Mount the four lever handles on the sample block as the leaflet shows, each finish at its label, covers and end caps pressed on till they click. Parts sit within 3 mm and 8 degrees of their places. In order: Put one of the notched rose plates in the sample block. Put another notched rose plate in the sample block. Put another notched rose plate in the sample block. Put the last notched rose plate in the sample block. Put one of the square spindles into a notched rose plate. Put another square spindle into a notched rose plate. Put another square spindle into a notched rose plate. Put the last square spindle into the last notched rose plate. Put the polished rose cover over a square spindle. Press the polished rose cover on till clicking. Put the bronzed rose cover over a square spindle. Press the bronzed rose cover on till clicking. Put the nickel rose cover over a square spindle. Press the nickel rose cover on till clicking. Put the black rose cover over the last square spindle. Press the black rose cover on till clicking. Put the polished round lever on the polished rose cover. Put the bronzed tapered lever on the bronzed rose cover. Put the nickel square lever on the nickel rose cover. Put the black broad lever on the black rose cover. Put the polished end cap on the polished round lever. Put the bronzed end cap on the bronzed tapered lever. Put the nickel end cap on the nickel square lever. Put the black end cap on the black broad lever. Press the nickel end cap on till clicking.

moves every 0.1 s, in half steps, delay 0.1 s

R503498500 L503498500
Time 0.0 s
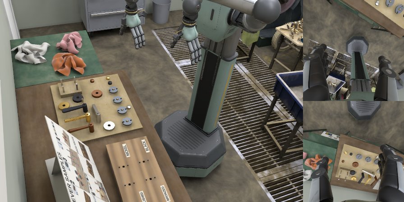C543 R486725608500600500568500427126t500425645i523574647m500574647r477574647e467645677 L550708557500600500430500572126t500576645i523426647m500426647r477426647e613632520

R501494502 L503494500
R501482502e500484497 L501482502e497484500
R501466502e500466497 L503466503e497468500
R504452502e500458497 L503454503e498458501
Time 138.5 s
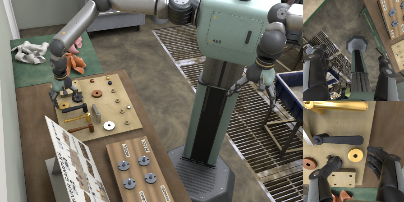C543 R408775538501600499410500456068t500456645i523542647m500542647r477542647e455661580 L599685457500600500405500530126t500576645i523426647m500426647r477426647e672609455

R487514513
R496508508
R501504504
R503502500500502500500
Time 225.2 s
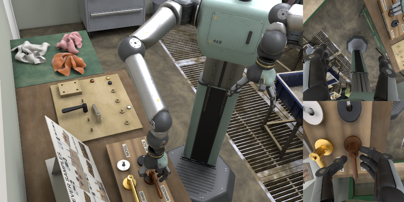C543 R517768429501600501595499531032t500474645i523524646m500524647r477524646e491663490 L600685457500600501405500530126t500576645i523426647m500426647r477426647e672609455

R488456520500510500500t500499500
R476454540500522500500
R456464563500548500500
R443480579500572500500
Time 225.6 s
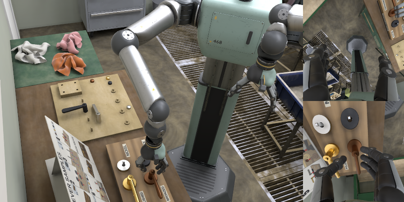C543 R513759435501600500598499519035t500473645i523525646m500525647r477525646e485659494 L600685457500600501405500530126t500576645i523426647m500426647r477426647e672609455

R438492589500584500500e428504576
R439498587499584498500
R439500587499586498500
R439502590499586498500
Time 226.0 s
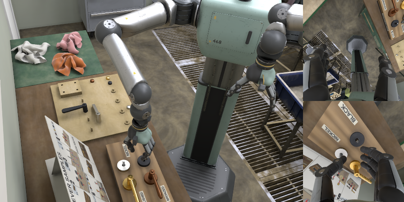C543 R500758453501600499591499458035t500473645i523525646m500525647r477525646e469659511 L599685457500600501405500530126t500576645i523426647m500426647r477426647e672609455

R441504589499584498500
R439506587497586497500
R439506587496584495500e464500606
R441508589496584495500
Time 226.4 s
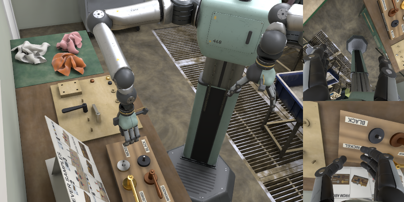C543 R486759472502600496547496412035t500473645i523525646m500525647r477525646e457662534 L599685457500600501405500530126t500576645i523426647m500426647r477426647e672609455

R442508588493584495500
R441508586492582493500
R441510589492584491500
R444512586490582488500
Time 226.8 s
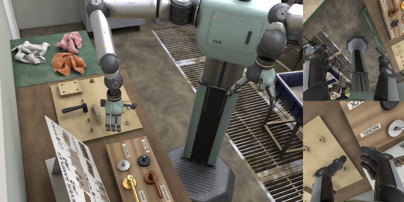C543 R473762492502599490485491402035t500473645i523525646m500525647r477525646e453662560 L599685457500600501405500530126t500576645i523426647m500426647r477426647e672609455

R442514588489582486500
R442514588490580485500
R442516588488582482500
R444518584487578480500e535484595 Le499500498
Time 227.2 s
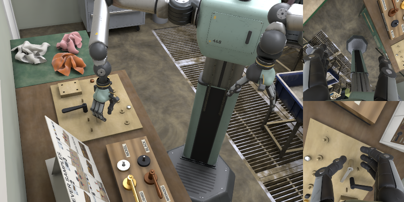C543 R460765510505598480429489430035t500473645i523525646m500525647r477525646e456659586 L599685457500600501405500530126t500576645i523426647m500426647r477426647e672609455

R454516570489560483500
R466514553491542489500
R477514539495524494500
R486510521
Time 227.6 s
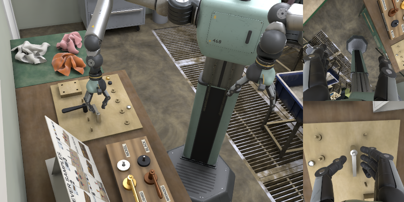C543 R451769524505596471406495465035t500473645i523525646m500525647r477525646e463656602 L599685458500600500405500530126t500576645i523426647m500426647r477426647e672609454

R494506512
R499504506
hold
hold
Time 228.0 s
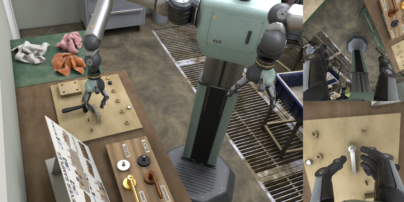C543 R450771526506595471406495466035t500473645i523525646m500525647r477525646e463655604 L599685457500600501405500530126t500576645i523426647m500426647r477426647e672609454

hold
R501498502
R501500502
R504516499
R507530499503500500500
R506534501
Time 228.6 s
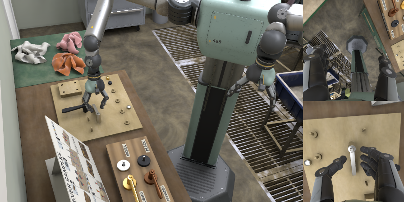C543 R450772526505595470406495466035t500473645i523525646m500525647r477525646e463656602 L599685457500600500405500530126t500576645i523426647m500426647r477426647e672609454

R501530502
R501520502
R503510503
hold
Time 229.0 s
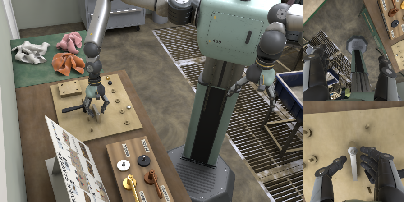C543 R450779525506596472406496466035t500473645i523525646m500525647r477525646e461657598 L599685457500600501405500530126t500576645i523426647m500426647r477426647e672609454

hold
R503498500
Rt500503500i500497500m500496500r500497500
Rt500505500i500495500m500494500r500496500
